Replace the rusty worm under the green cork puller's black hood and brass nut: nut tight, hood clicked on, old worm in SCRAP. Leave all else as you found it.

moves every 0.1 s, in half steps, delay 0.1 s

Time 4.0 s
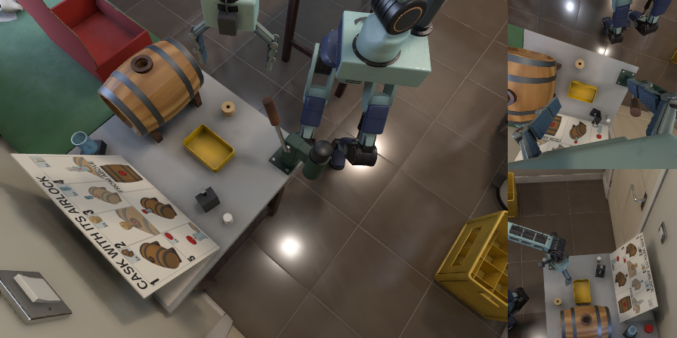C568 R491632368499600500599501485138e567553411

hold
R500496500
R500488500e500488500
R500474500e500472500
R500462500e500460500
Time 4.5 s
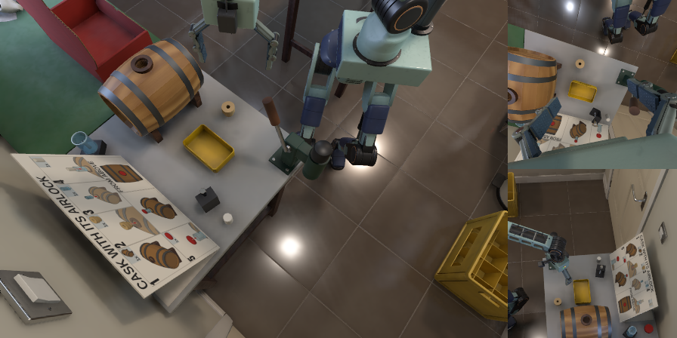C568 R491630368499600500599501485138e568552411

R500454500e500458500
R500448500e500458500
R500454500e500458500
R500456500e500458500
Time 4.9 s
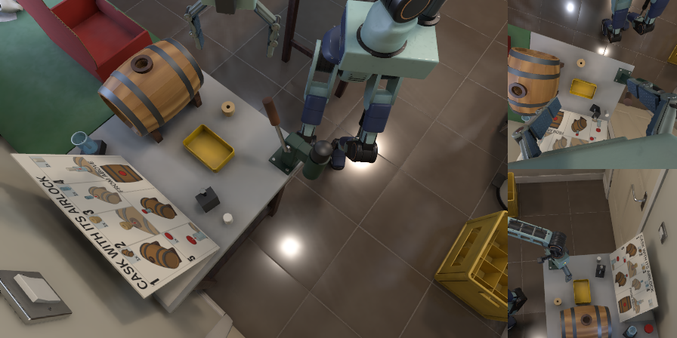C568 R491619368499600500599501485138e568544411

R500458500e500460500
R500460500e500460500
R500464500e500460500
R500462500e500458500
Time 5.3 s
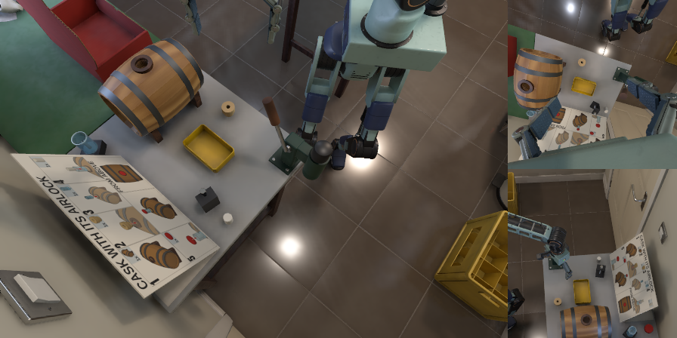C568 R491609368499600500599501485138e568532411

R500458500e500460500
R500458500e500460500
R500462500e500460500
R500462500e500460500
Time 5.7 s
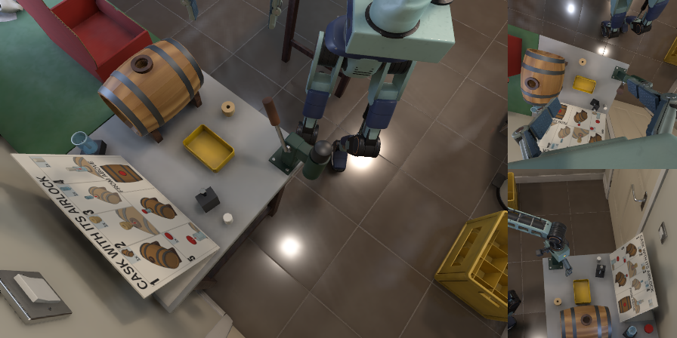C568 R491600368499600500599501485138e568523411

R500462500e500460500
R500464500e500458500
R500476500e497464499
R500488500e497480499
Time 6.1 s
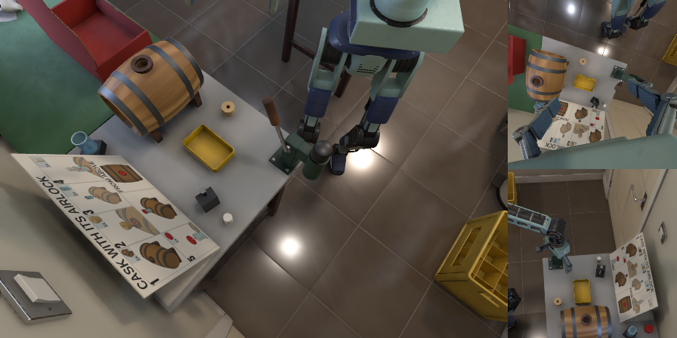C568 R491594368499600500599501485138e568517411

hold
R500500500
hold
hold
R527498480500512500460
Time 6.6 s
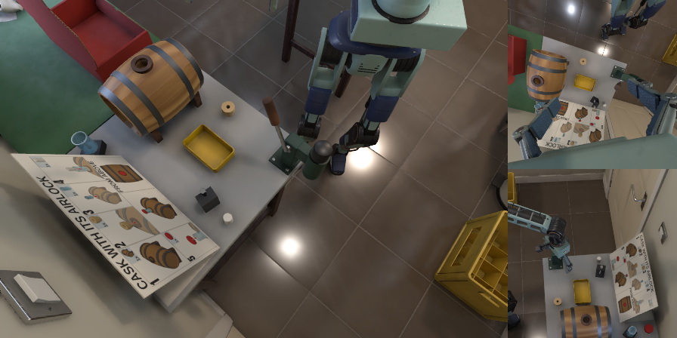C568 R491593368499600500599501485138e567514411

R555500456500524500460
R577502439500528500460
R583506433500526500460
R585512432502526499460
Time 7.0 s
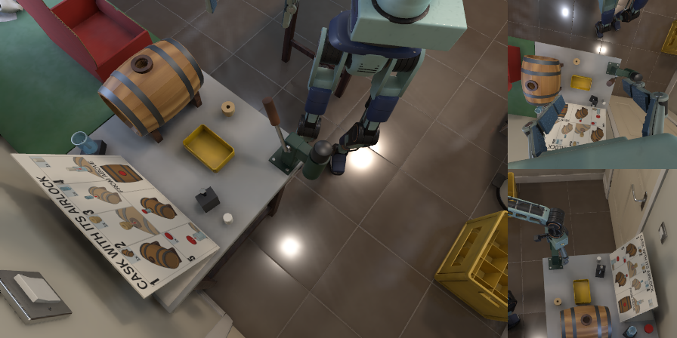C568 R501593360499600500596501471118e573513411

R585518432501526497466
R583528433499528498500
R581538437500528500500
R577552439500528500500
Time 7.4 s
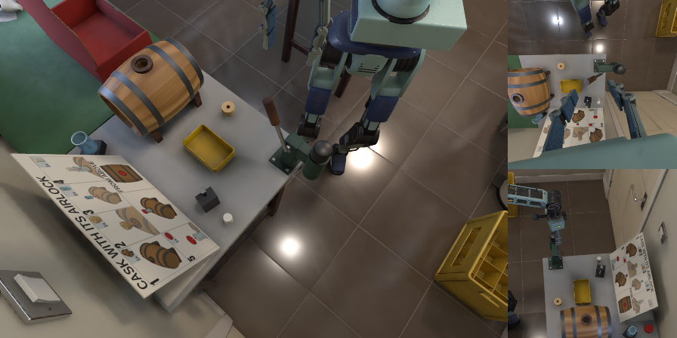C568 R519597345500600501588501453070e578511408

R568562443499526498500
R559576451499526498500
R550588460497528499500
R536596471497528499500
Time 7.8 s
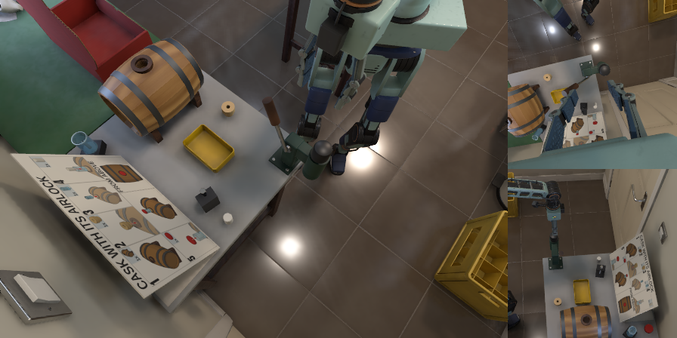C568 R534611333500600501577501436070e578513403

R526598481497528499500
R514590488499528498500
R506572494500524500500
R502540499498514501500
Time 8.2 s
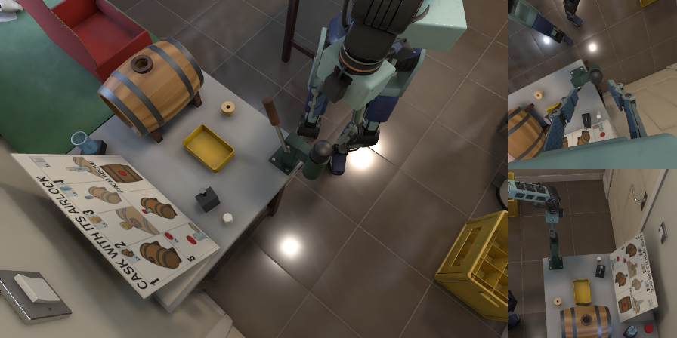C568 R541632328500600501561500421070e574516395

hold
hold
R498498501500500500500
R499504498500500500496
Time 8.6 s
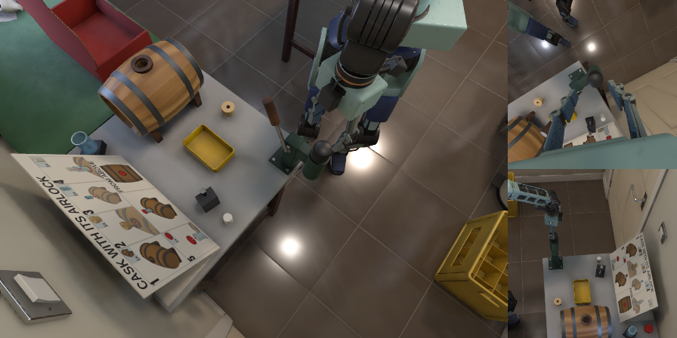C568 R541637328500600500556500417070e573517393

R504524495e485508491
R509548492500498500500
R508562490
R507568493500498500500
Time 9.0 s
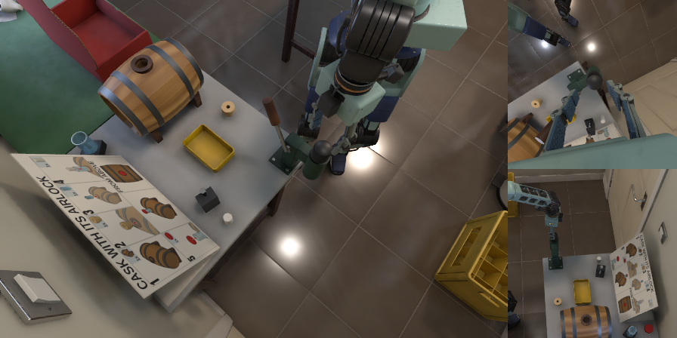C568 R541642327500600500556500417066e570519391

R505562497
R502552499
R500530500
hold
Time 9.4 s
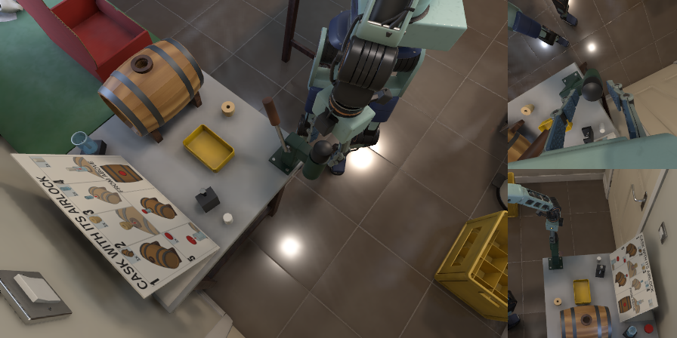C568 R543657326500600500557500418066e565524383

hold
R500498500500500500467
hold
R500502500
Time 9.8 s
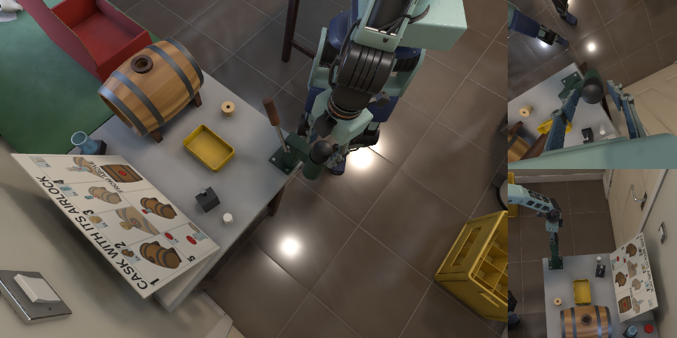C568 R543657326500600500557500418065e565524383

R500502500
hold
hold
hold
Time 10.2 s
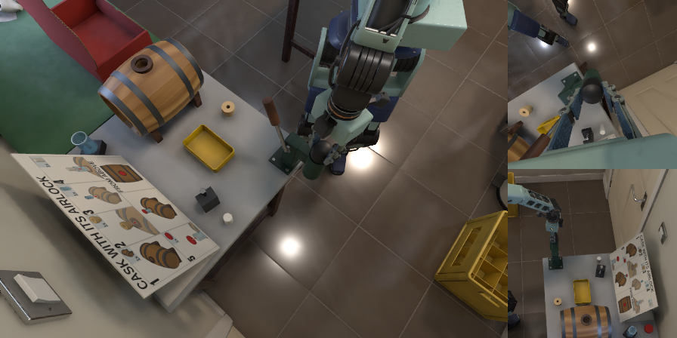C568 R543657326500600500557500418044e565524383

hold
R500486500
R500470500
R500450500
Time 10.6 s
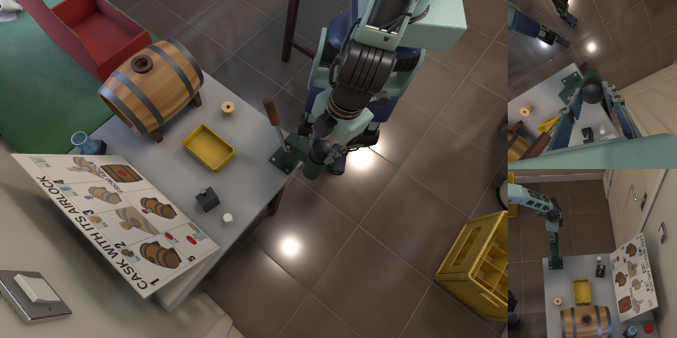C568 R543655326500600500557500418043e566524384

R497436499
R487422494500512500500
R470418487500526500500
R441444479500530500500
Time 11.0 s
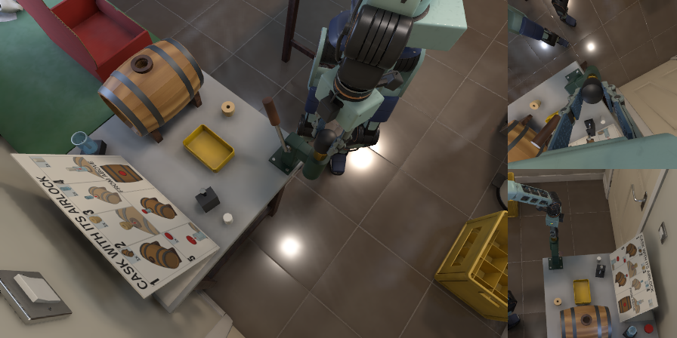C568 R541640325500600500552500414043e570519390

R416482471502530499500
R404516467502532499500
R409536467500532500500
R425556473498530501500
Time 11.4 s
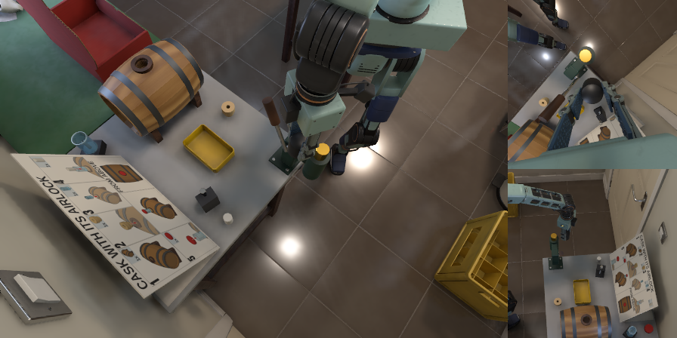C568 R523638319501600501530501405043e564523385

R434572476498532504500e450552461
R445586481498532504500e456554462
R457592485498530501500
R471596488498530501500
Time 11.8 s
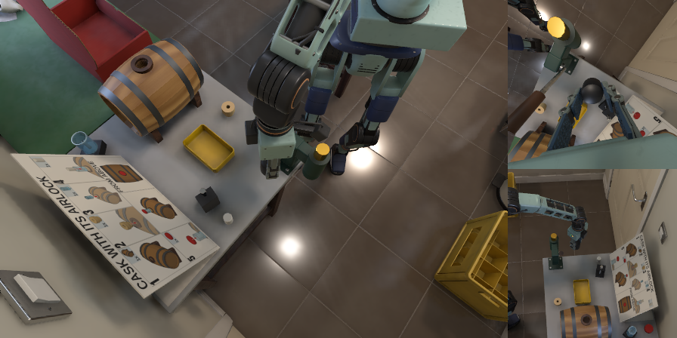C568 R508656314501600501505500400043e551538374

R477600491499532503500
R484602494499530503500
R489602498498532501500
R493596497498532501500
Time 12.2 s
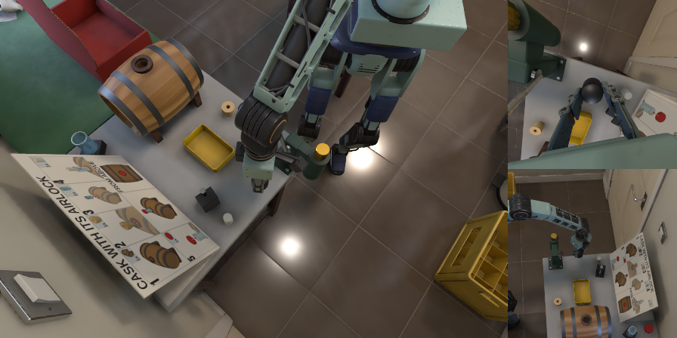C568 R504678313500600500481501402043e546551365

R497588499498528501500
R499570498498518501500
R500550500
R500526500
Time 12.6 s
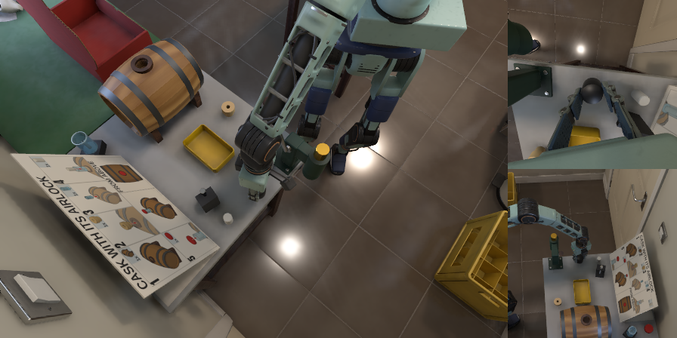C568 R504694313500600500467500406043e544561360

hold
R503502501
hold
R503502501500500500519
hold
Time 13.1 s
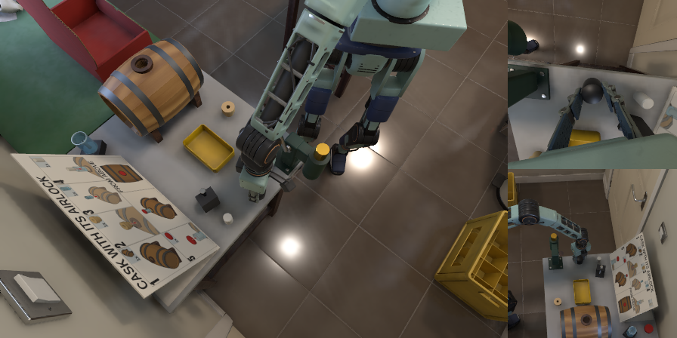C568 R504695313500600500467500405043e544562360

R500500500
hold
R498494501
R500462500
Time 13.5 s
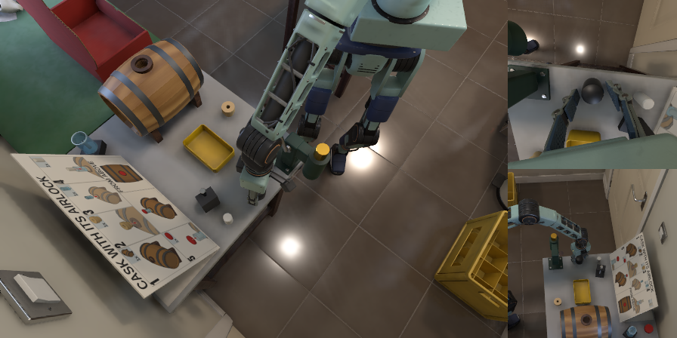C568 R504694313500600500467500405062e544561360

R500426500500500500492e513452520
R503404501500510500500e519440526
R504402502502520499500e527442523
R511404502502522499500e533442521
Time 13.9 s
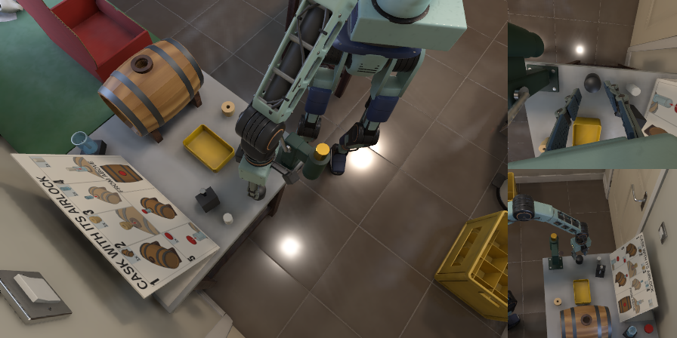C568 R504679313500600499463499407054e547552364

R518404505502522499500e537442523
R525408510502524499500e541442526
R535412510502524499500e546444530
R550418517502524499500
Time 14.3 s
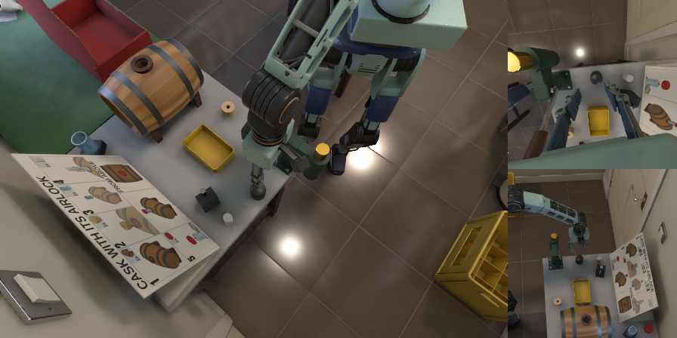C568 R509658314500600499447499415054e555539369

R561428524502524499500
R574444525502524499500
R584460529502524499500
R590478531502524499500
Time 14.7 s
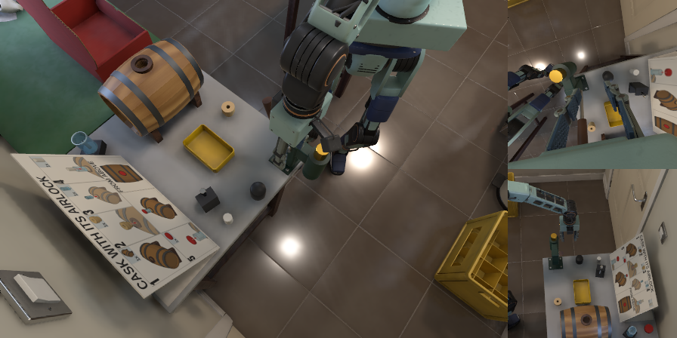C568 R523644319500600499432499427054e567527377

R589496530502522499500
R574528525502522499500
R553556518502522499500
R525570510502514499500
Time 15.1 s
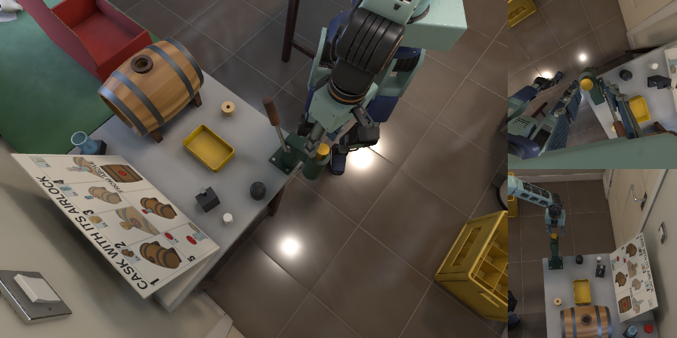C568 R541646325500600499421499439054e578520383

R509566503502506499460
R500540500500500500460
R500514500500500500460
R500502500500500500460
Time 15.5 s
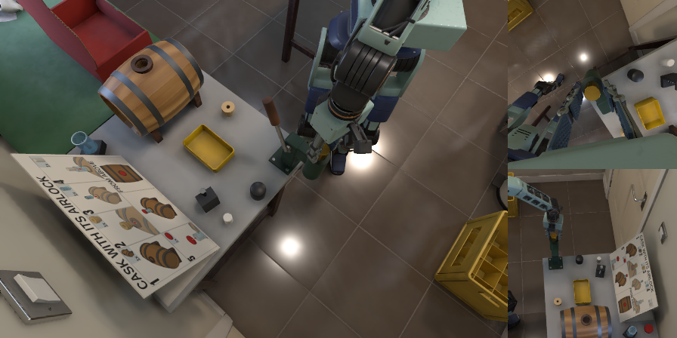C568 R543657326500600500418500443041e577523377

R500500500500500500466
hold
hold
hold
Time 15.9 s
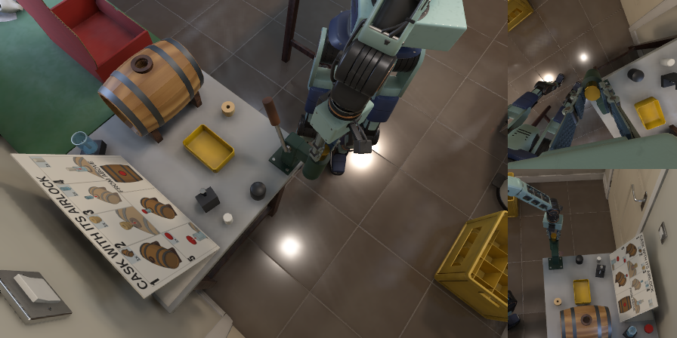C568 R543657326500600500418500443032e577524377

hold
R500500500500454500500
R500498500500408500500e472498516
R500498500499388498500
R500498500499386498500
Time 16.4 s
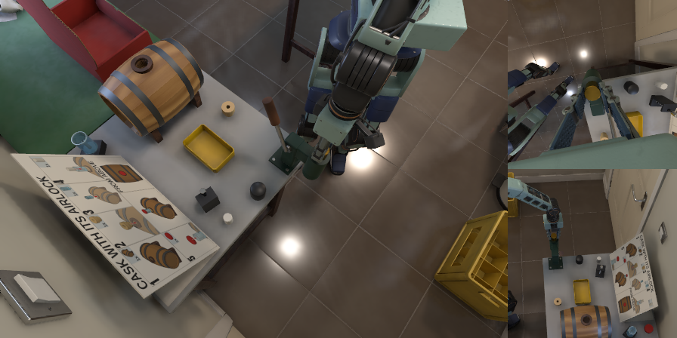C568 R543657326500600500459500409032e572523379

R500498500499390498500
R500498500499390498500
R500496500499390498500
R499496498499390498500
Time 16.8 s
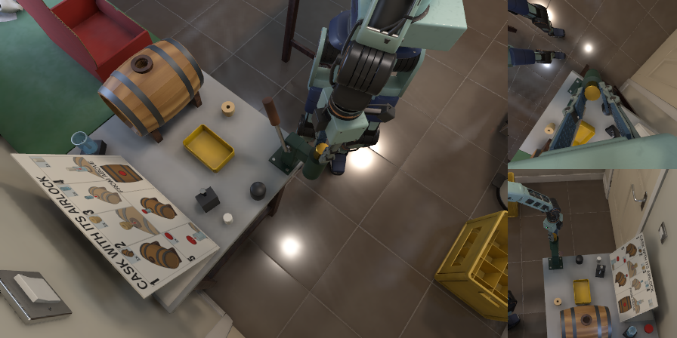C568 R543657326500600500540501408032e567524382

R499496498497390499500e468502521
R499496498497390499500
R499496498499392498500
R499494498499392498500
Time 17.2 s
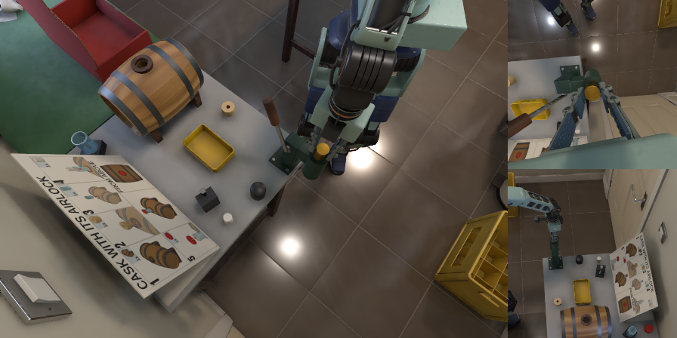C568 R543657326500600500591501459032e562524385

R499494498499392498500
R499494498499392498500e465508523
R499494498499390498500
R500494500499390498500
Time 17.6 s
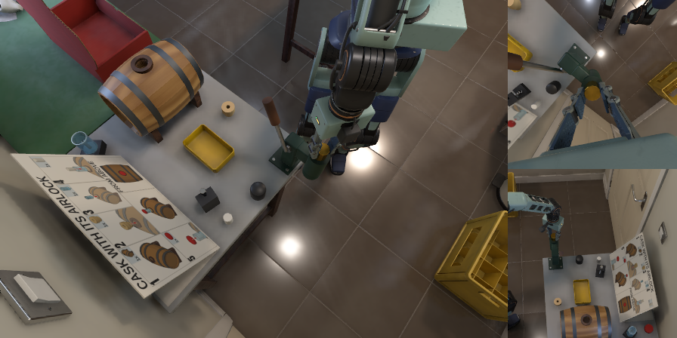C568 R543657326500600500588500547032e554527389

R500492500499390498500
R500492500499392498500
R500492500499390498500
R500492500499392498500e458520523
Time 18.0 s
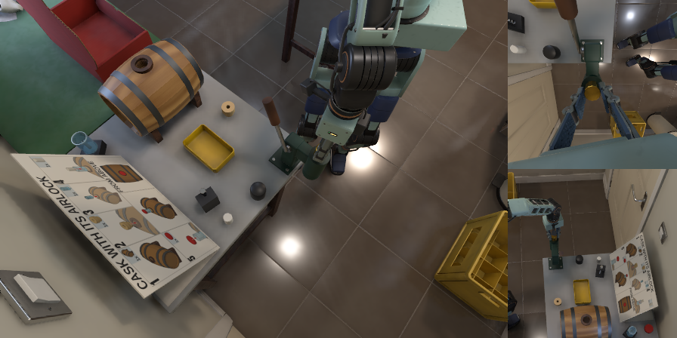C568 R543657326500600500524500597032e547530393

R500492500499390498500
R500492500501392497500
R500490500500392500500
R500490500500390500500
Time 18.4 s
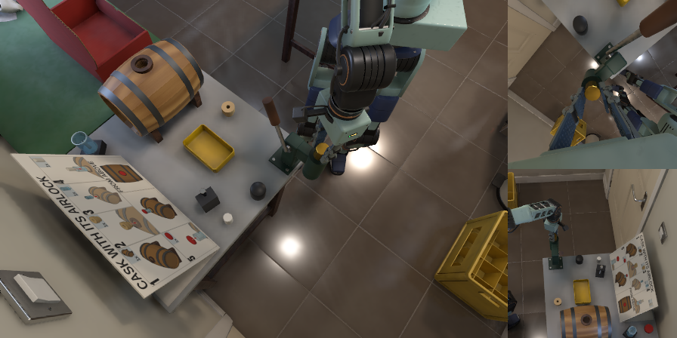C568 R543657326500600500445500583032e538535397

R498490501499392498500
R498490501499392498500e462532523
R498490501500390500500e463534520
R498492501500398500500
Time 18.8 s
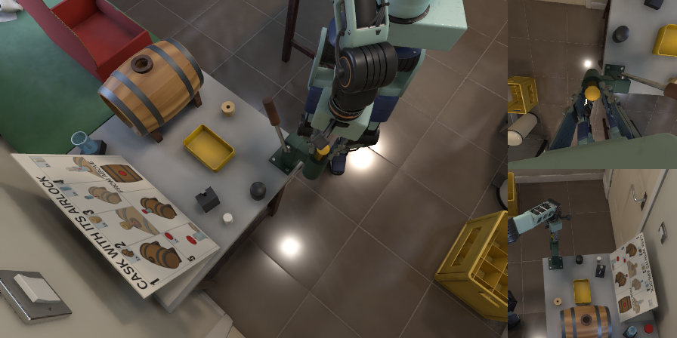C568 R543657325500600501401500516032e530542401

R498492501499436498500
R498492501499478498500
hold
hold
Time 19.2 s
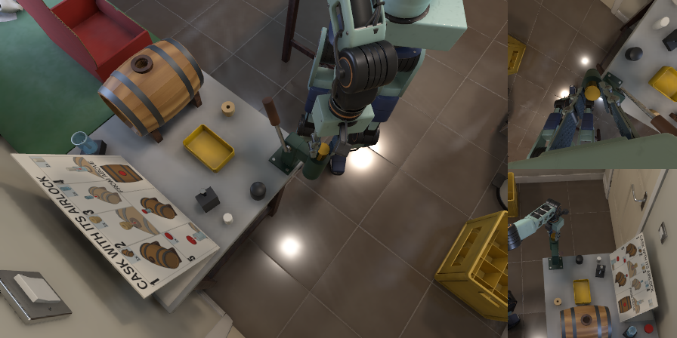C568 R543656325500600500401500487032e528545402

R498492501500502500514
R500492500500510500500
R502498503500548500500
R502504503500586500500
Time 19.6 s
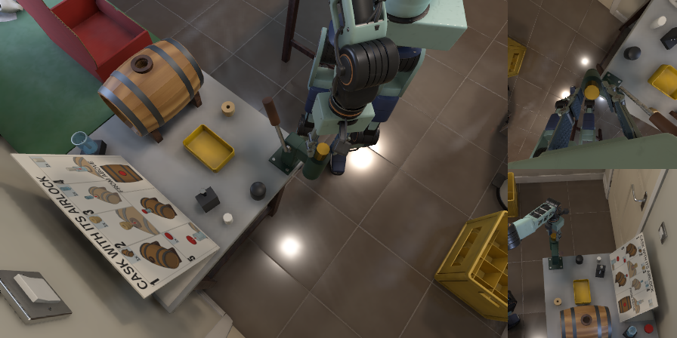C568 R543655325500600500400500495046e528544402

R503502501500602500500
R503502501500606500500e531474485
R500502500500606500500
R500502500502606499500
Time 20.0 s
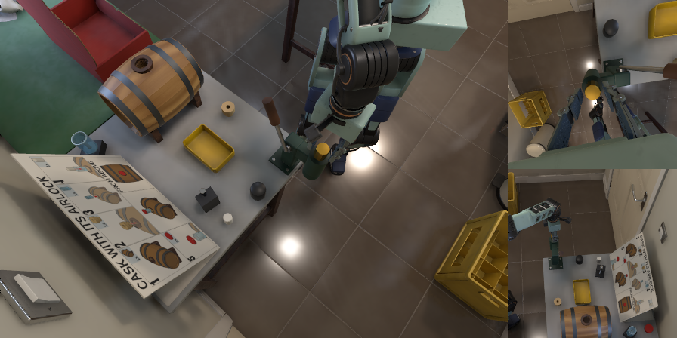C568 R543656326500600500424500565046e535538399

R500500500502606499500
R500500500501606502500
R500500500501604502500
R501500502500604500500
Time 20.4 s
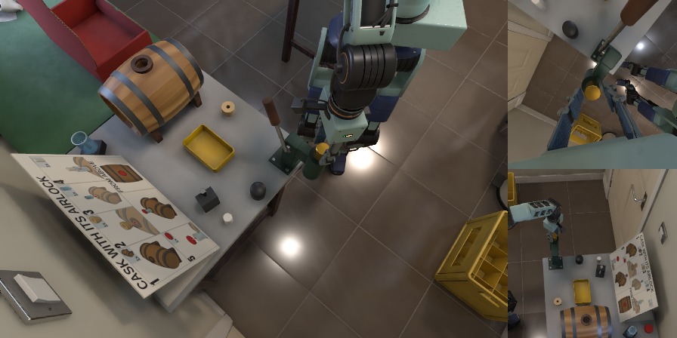C568 R543656326500600500494500600046e543532395

R500500500500606500500e530484487
R500500500501604502500
R500500500501604502500
R500500500500604500500
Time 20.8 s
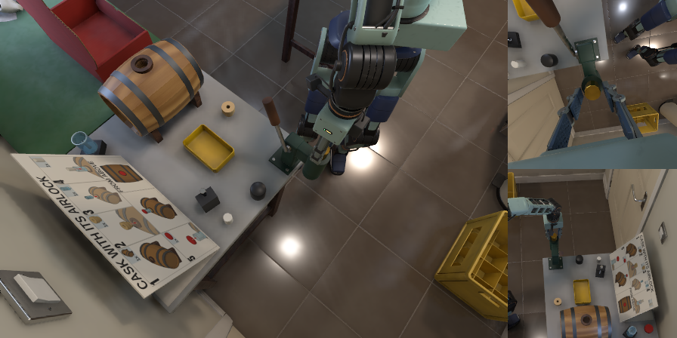C568 R543656326500600500567500574046e550528392

R500500500500606500500
R500500500500606500500
R500500500500604500500
R500500500502604499500e523494487
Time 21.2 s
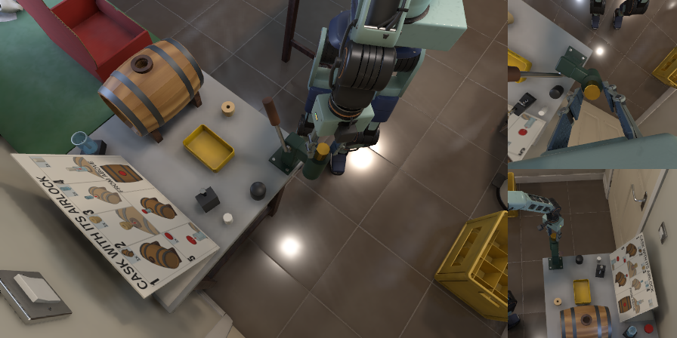C568 R543656325500600500600500504046e557525388

R500500500500606500500
R500500500501606502500
R500500500501604502500
R500500500500604500500
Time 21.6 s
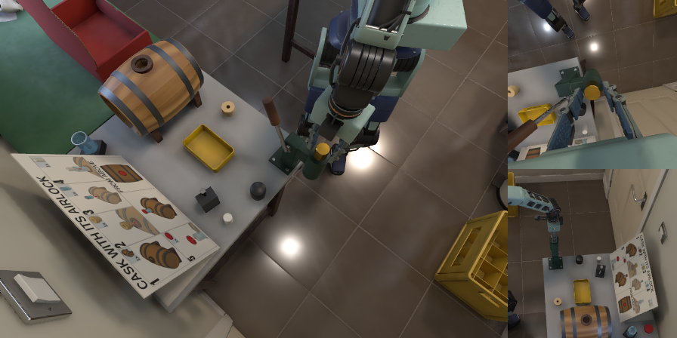C568 R543656326500600500566500424046e565524384

R500500500500606500500
R500500500502606499500e521498488
R500500500500606500500
R498500501500604500500
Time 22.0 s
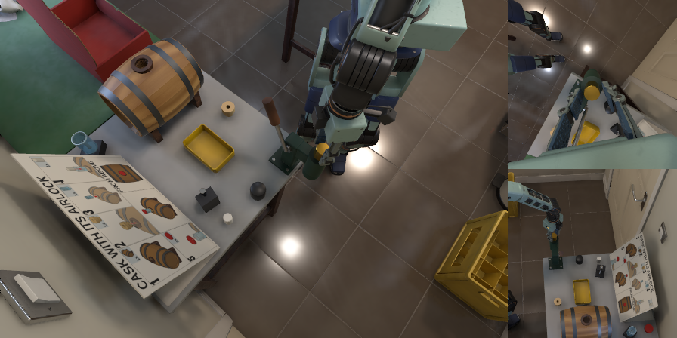C568 R543656326500600500501500400046e569523382

R500500500500604500500
R500500500502606499500
R500500500503606501500
R500500500501604502500e523500487
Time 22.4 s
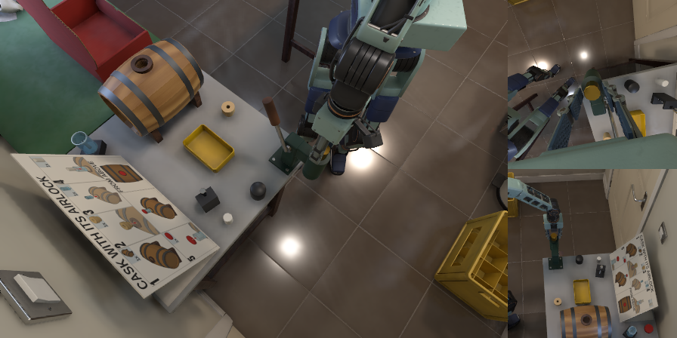C568 R542656326500600500423500436046e576523378

R502500499500606500500
R500500500500606500500
R500500500503606501500
R501500502502598499476
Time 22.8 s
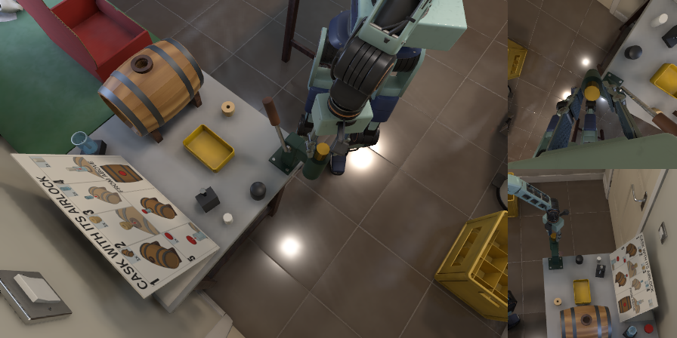C568 R543656326500600500400500501046e580524376

R500500500500564500500
R498500501501524502500
hold
R500500500500500500500
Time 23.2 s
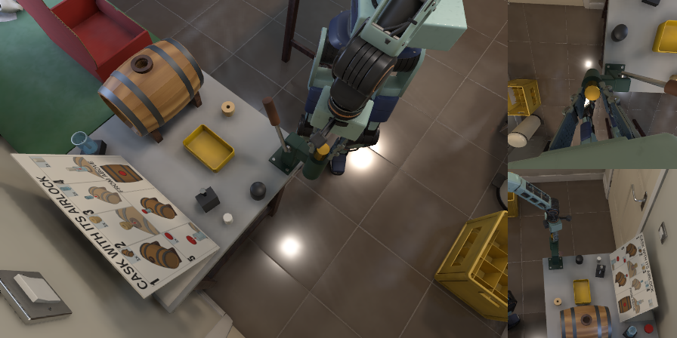C568 R543656326500600500408500539032e583524373

hold
hold
R500500500500454500500
R500500500500410500500
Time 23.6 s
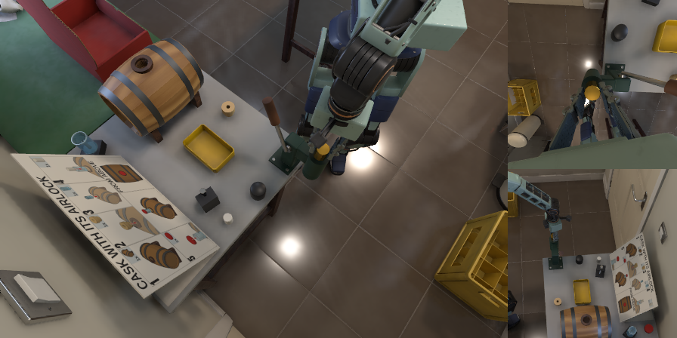C568 R543656326500600500407500536032e583524373

R500498500497394499500e468494521
R500498500497396499500
R500498500499394498500
R500498500500396500500
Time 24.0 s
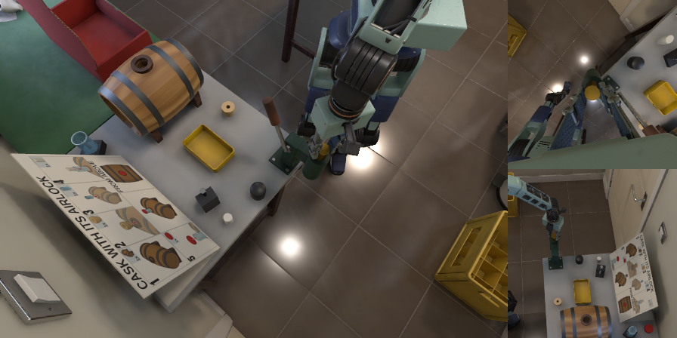C568 R543656326500600500409500459032e578523377

R500498500500394500500
R500496500499394498500
R500496500499394498500e470498520
R500496500499394498500
